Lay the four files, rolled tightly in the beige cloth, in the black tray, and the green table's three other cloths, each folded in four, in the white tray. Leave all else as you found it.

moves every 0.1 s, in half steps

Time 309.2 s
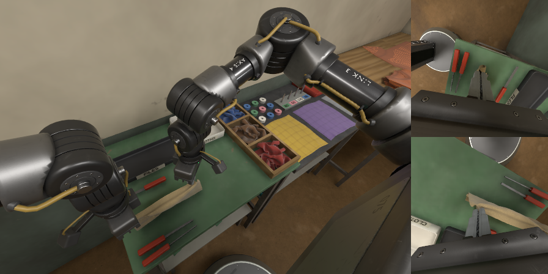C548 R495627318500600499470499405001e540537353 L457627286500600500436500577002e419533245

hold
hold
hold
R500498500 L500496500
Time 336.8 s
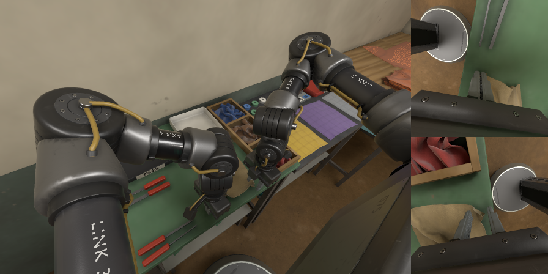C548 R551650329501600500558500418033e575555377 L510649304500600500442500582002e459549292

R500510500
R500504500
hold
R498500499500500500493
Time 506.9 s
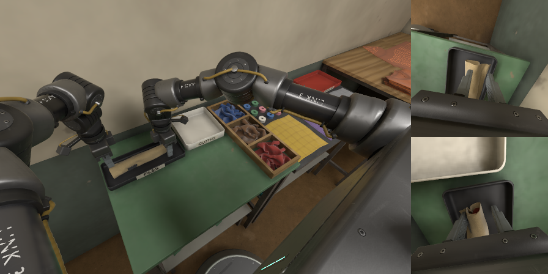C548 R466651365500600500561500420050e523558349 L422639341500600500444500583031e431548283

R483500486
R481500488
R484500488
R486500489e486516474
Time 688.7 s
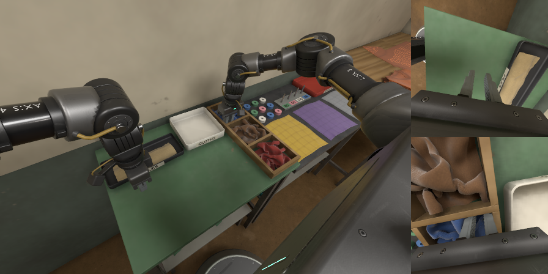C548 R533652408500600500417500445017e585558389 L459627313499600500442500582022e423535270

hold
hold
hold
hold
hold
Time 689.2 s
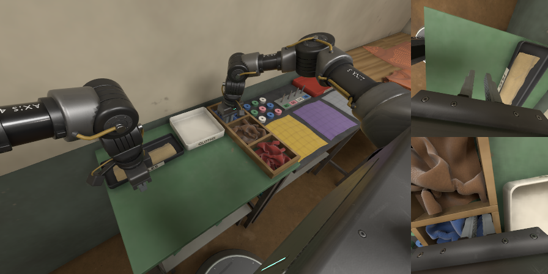C548 R533652408499600500417500445012e585558389 L459627313499600500442500581022e423535270

R502506501498500499497
R502506501498500499506
R502506501501500498490
hold
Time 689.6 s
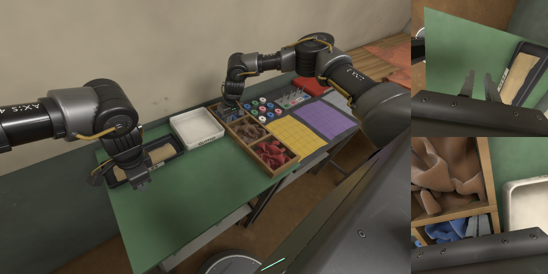C548 R532652408500600500417500444001e585558389 L458627313499600500442500581022e423535270

R504506500
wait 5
R504506500498500499500
hold
R504508500
hold
hold
R502494504
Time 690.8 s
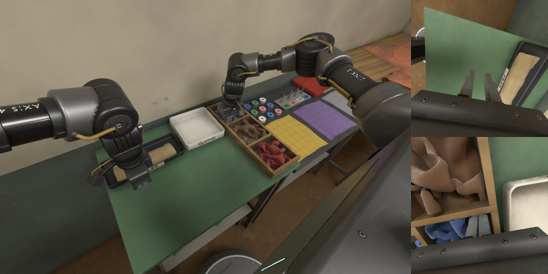C548 R532652408499600500417500444001e585558389 L458627313499600500442500581022e423535270

R504484505
R503468507500498500500
R503454507501496498500
R502458504501494498500
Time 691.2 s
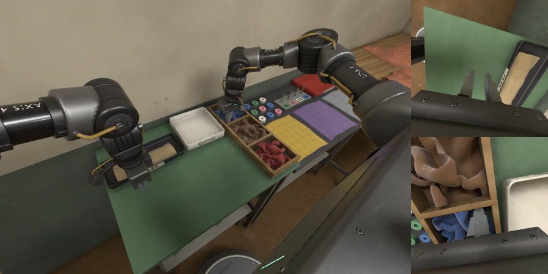C548 R533648409500600500417500444000e586554389 L458627313499600500442500582022e423535270

R499478502
hold
hold
R501508498500504500512
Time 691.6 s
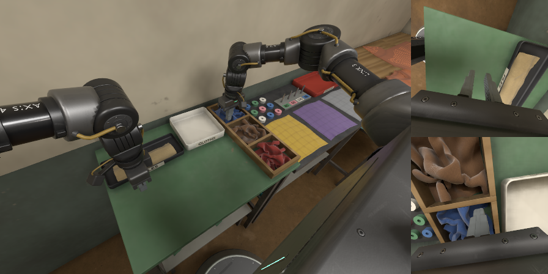C548 R533644409500600500419501442000e585552389 L458627313499600500442500581022e423535270

R502514497499506502516
R502520497
R501522498500502500500
R500520500
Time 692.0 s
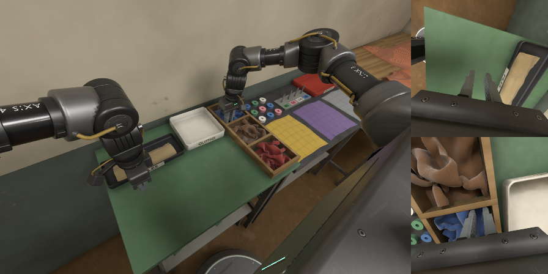C548 R533648409500600500417500444016e586555389 L459627313499600500442500581022e423535270

R500516500500502500504
R502514501
R503510502500500500504
R505508503
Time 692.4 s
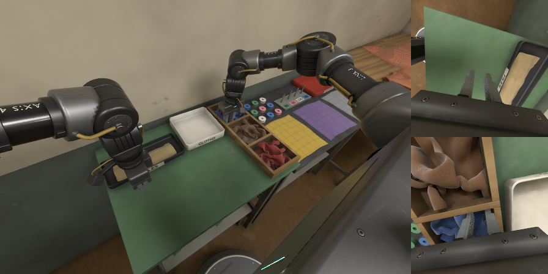C548 R533651409500600500417500445024e585557389 L458627313499600500442500581022e423535270

R505506503
R503508502
R502506501
R500504500
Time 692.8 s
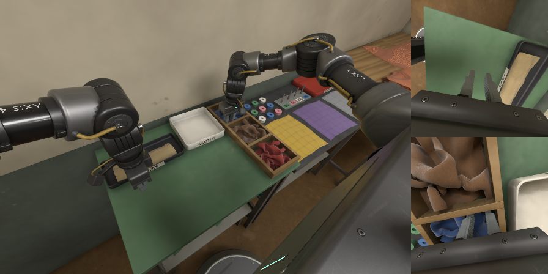C548 R534652410500600500417500445024e586558389 L458627313499600500442500581022e423535270

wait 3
R500502500
R500504500
R501506498
hold
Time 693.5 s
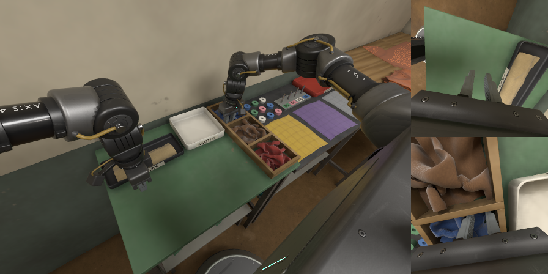C548 R534652410500600500417500445024e586558389 L459627313499600500442500581022e423535270

hold
R500506500500500500496
hold
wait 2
R500506500500500500496
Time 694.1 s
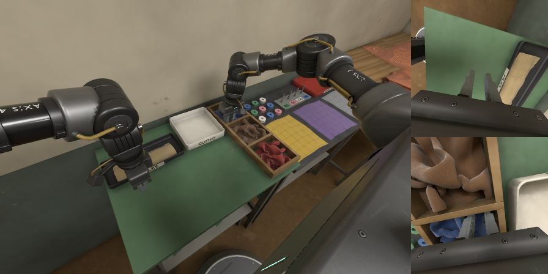C548 R534652410500600500417500445020e586558389 L458627313499600500442500581022e423535270

hold
R501506498498500499496
hold
R502506501500500500496
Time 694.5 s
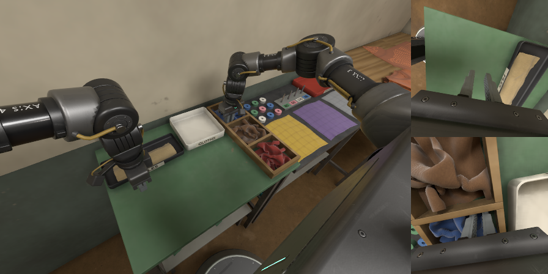C548 R534652409500600500417500445012e585558389 L458627313499600500442500581022e423535270

hold
R503506499500500500495
hold
hold
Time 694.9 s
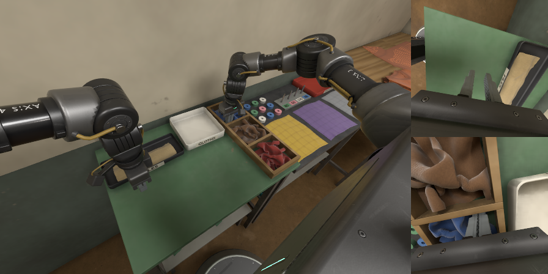C548 R534652409499600501417500444002e586558389 L458627313499600500442500581022e423535270

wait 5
R503508499
hold
R503506499
hold
hold
R502496501
R503488502498500499500
R502476504498498499500
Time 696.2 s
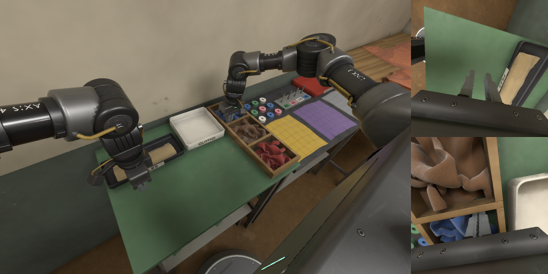C548 R534651410500600500417500444002e586558389 L458627313499600500442500582022e423535270

R500464504498496499500
R500454504500494500500
R500452504500494500500e499456497
R502444508502488501500e500444496
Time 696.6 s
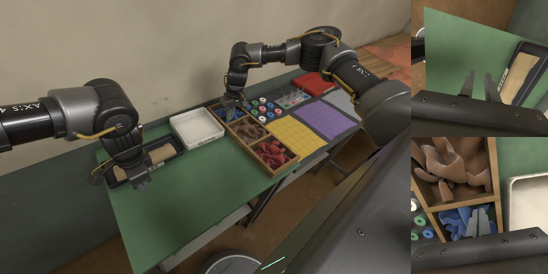C548 R534643411500600500419500441002e586552389 L458627313499600500442500582022e423535270

R502438511504482500500
R504434509505476503500
R504432512507472504500
R505434510507472504500
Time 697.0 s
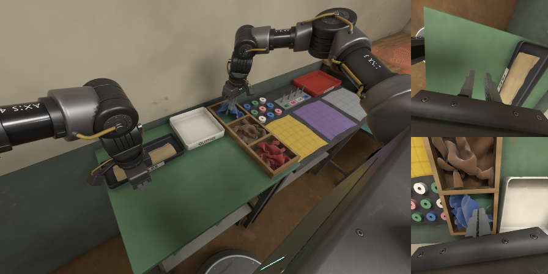C548 R535629413498600503430501429002e590541388 L458627313499600500442500582022e423535270

R501436506508472503500
R499440502508472503500
R500444500508474503500
R501446498508474503500e523460491
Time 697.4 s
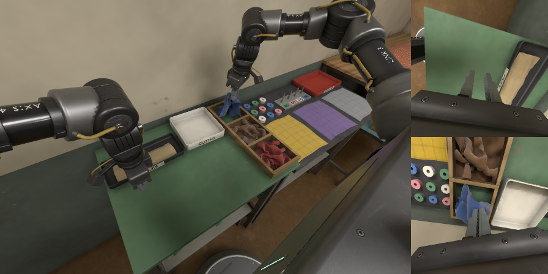C548 R535616414494599508446504416002e594533387 L458627313499600500442500581022e423535270

R502448497508474503500
R502448497509472501500
R502450497511472502500
R500452496511474502500
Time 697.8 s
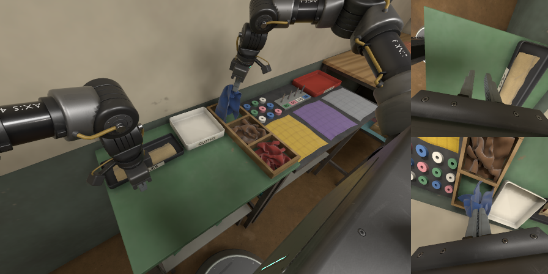C548 R535605413490599514463509407002e599526384 L458627313499600500442500581022e423535270

R502452497509474501500
R502454497510472499500e515462484
R500454496510472499500e516454479
R500452493510472499500e515458481
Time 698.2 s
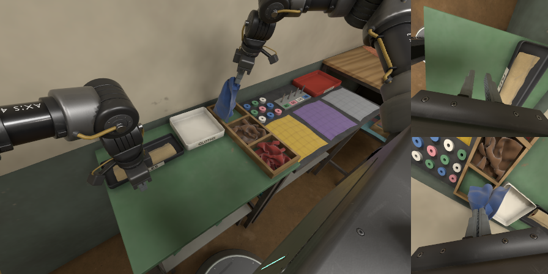C548 R536596413487597519482516403002e602518381 L459627313499600500442500582022e423535270

R501450491510474499500e517466485
R503450492510474499500e519472486
R502450489510472499500e518472483
R500452486511472498500
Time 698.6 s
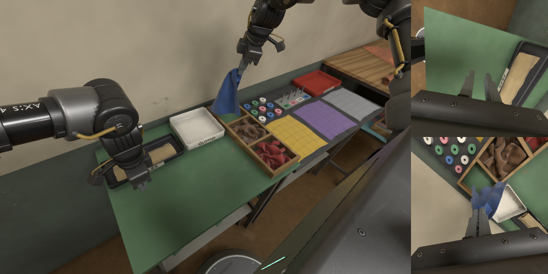C548 R536585411483596523502524403002e606512378 L458627313499600500442500581022e423535270

R498452485511472498500
R497452482511472498500
R498456480511474498500
R498462477511476498500
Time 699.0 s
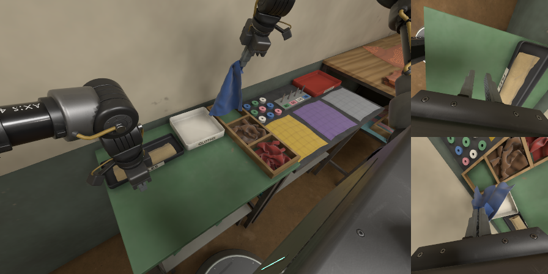C548 R536575407480594527522531408002e609507374 L458627313499600500442500582022e423535270

R497466472511476498500
R490470460512476496500
R484472447510478495500
R473476423509478496500e487456468
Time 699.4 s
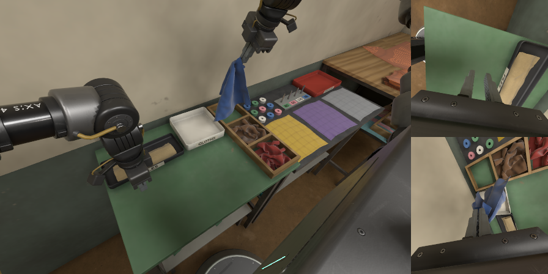C548 R534569399478592531538538416002e610502371 L459627313499600500442500581022e423535270

R465478409509480496500e479444458
R469484414508484498500e473454464
R477490436506488499500e477472476
R488496466e486488489
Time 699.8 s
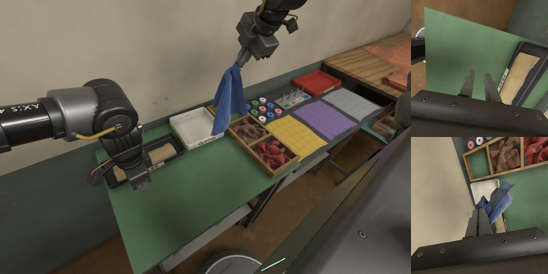C548 R528565383475591534548542423002e605493364 L458627313499600500442500581022e423535270

hold
hold
hold
hold
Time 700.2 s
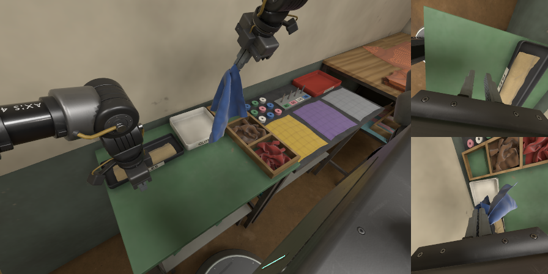C548 R527565381475591534549542424002e604492364 L459627313499600500442500582022e423535270

hold
R498500499
hold
hold
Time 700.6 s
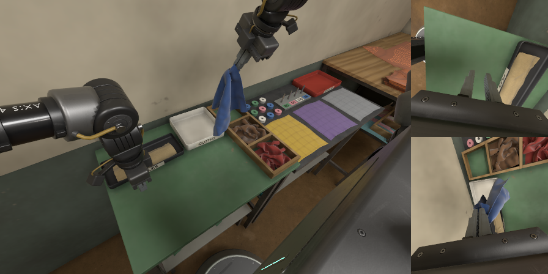C548 R527565381475591534549542424002e604492364 L458627313499600500442500582022e423535270

hold
hold
hold
hold
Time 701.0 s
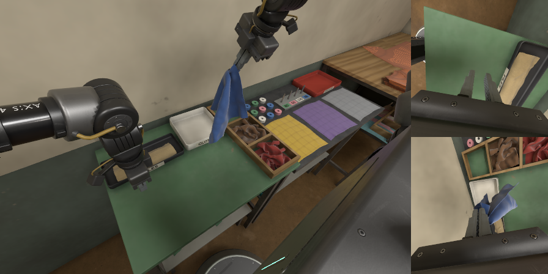C548 R527565381475591534549542424002e604492364 L458627313499600500442500581022e423535270

hold
hold
hold
hold
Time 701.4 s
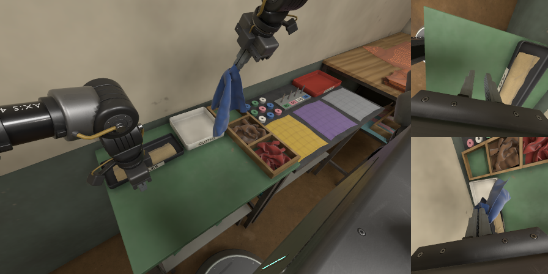C548 R527565381475591534549542424002e604492364 L458627313499600500442500581022e423535270

hold
hold
hold
hold
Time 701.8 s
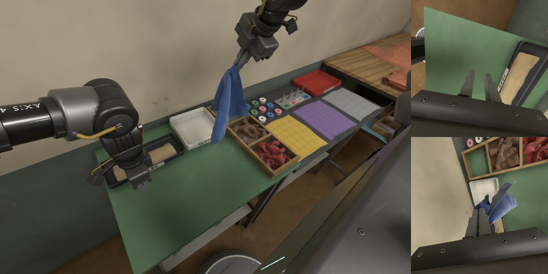C548 R527565381475591534549542424002e604492364 L458627313499600500442500581022e423535270

hold
hold
hold
hold
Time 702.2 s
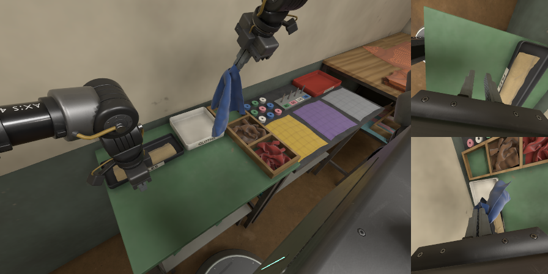C548 R527565381475591534549542424002e604492364 L458627313499600500442500581022e423535270

hold
hold
hold
hold
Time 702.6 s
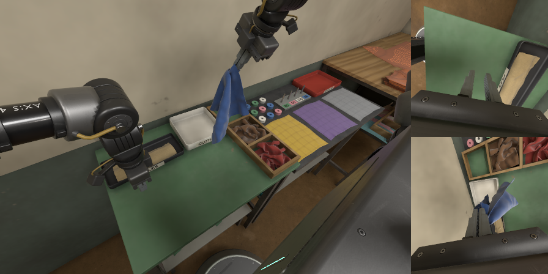C548 R527565381475591534549542424002e604492364 L458627313499600500442500581022e423535270

hold
hold
hold
hold
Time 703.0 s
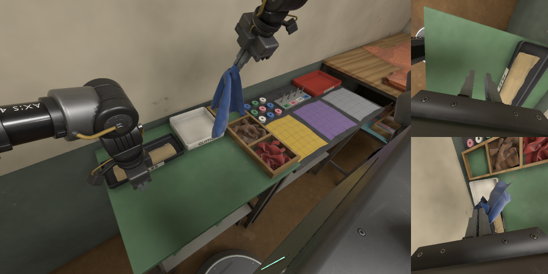C548 R527565381475591534549542424002e604492364 L458627313499600500442500581022e423535270

hold
hold
hold
hold
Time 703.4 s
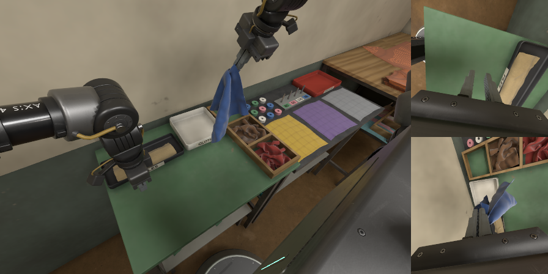C548 R527565381475591534549542424002e604492364 L458627313499600500442500581022e423535270

hold
hold
hold
hold
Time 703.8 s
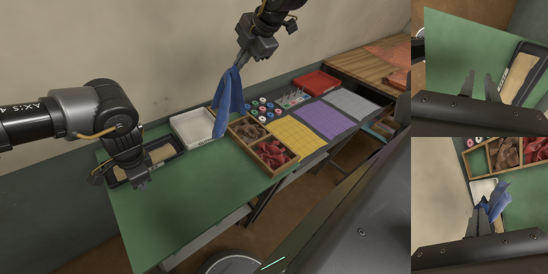C548 R527565381475591534549542424002e604492364 L458627313499600500442500581022e423535270

hold
hold
hold
hold
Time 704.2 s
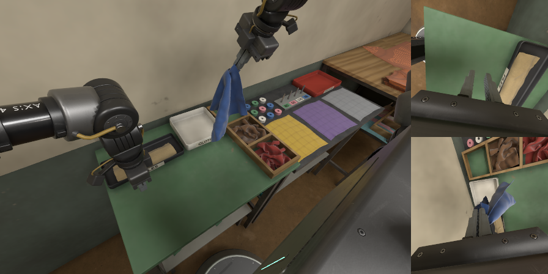C548 R527565381475591534549542424002e604492364 L458627313499600500442500581022e423535270

hold
hold
hold
hold
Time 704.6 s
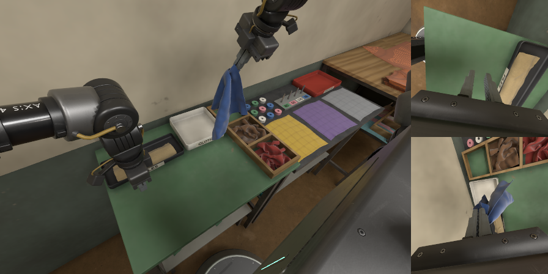C548 R527565381475591534549542424002e604492364 L458627313499600500442500581022e423535270

hold
hold
hold
hold
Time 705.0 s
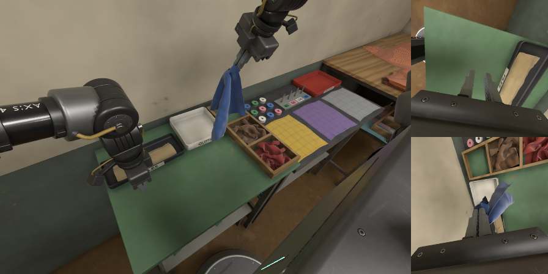C548 R527565381475591534549542424002e604492364 L458627313499600500442500581022e423535270

hold
hold
hold
hold
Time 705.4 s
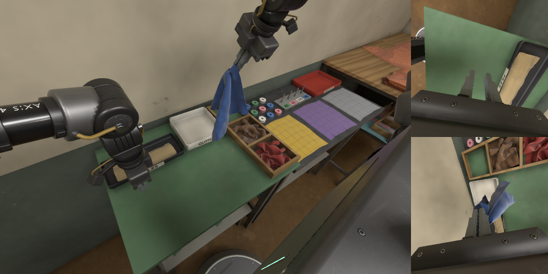C548 R527565381475591534549542424002e604492364 L458627313499600500442500581022e423535270

hold
hold
hold
hold
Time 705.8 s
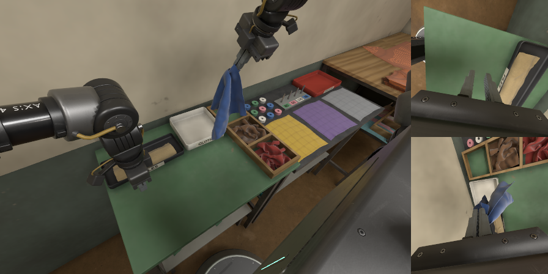C548 R527565381475591534549542424002e604492364 L458627313499600500442500581022e423535270

hold
hold
hold
hold
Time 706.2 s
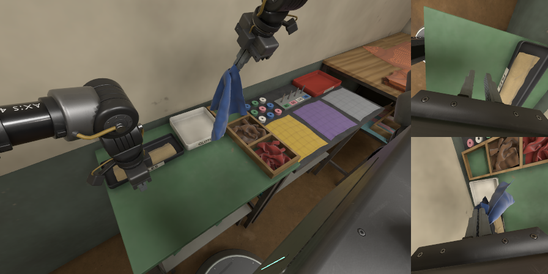C548 R527565381475591534549542424002e604492364 L458627313499600500442500581022e423535270

hold
hold
hold
hold
